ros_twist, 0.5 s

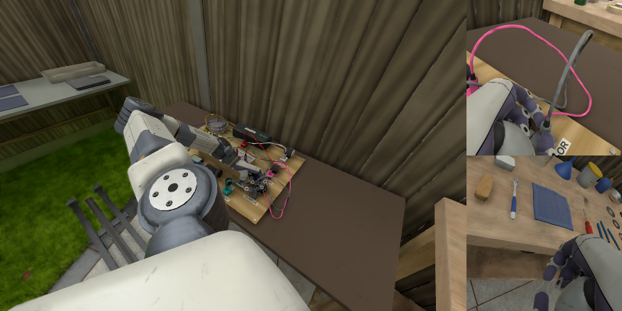R 391 -471 1064, 0 0 -100, 100 0 0, 6, tips 18 32 106, 18 62 108, 7 44 74, -10 40 66, -22 39 59. L 314 450 843, -8 -73 -68, -99 14 -3, 1, tips 19 -36 106, 19 -59 108, 6 -45 62, -10 -43 56, -22 -42 50. Base. Head 69 42. Camera 79 78 1421, 26 70 -67, 93 -35 0

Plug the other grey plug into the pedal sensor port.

right_twist: {linear: {x: 0.000, y: 0.000, z: 0.000}, angular: {x: 0.00, y: 0.00, z: 0.00}}
right_gripper: {position: 0.007}
right_thumb: {thumb_x: 0.000, thumb_y: 0.000, thumb_z: 0.000}
right_index: {index_x: 0.000, index_y: 0.000, index_z: 0.000}
right_middle: {middle_x: 0.000, middle_y: 0.000, middle_z: 0.000}
right_ring: {ring_x: 0.000, ring_y: 0.000, ring_z: 0.000}
right_little: {little_x: 0.000, little_y: 0.000, little_z: 0.000}
left_twist: {linear: {x: 0.000, y: 0.001, z: -0.011}, angular: {x: 0.01, y: 0.02, z: 0.24}}
left_gripper: {position: 0.000}
left_thumb: {thumb_x: 0.000, thumb_y: 0.000, thumb_z: 0.000}
left_index: {index_x: 0.000, index_y: 0.000, index_z: 0.000}
left_middle: {middle_x: 0.000, middle_y: 0.000, middle_z: 0.000}
left_ring: {ring_x: 0.000, ring_y: 0.000, ring_z: 0.000}
left_little: {little_x: 0.000, little_y: 0.000, little_z: 0.000}
cmd_vel: {linear: {x: 0.000, y: 0.000}, angular: {z: 0.000}}
head: {pan: 0.00, tilt: 0.00}
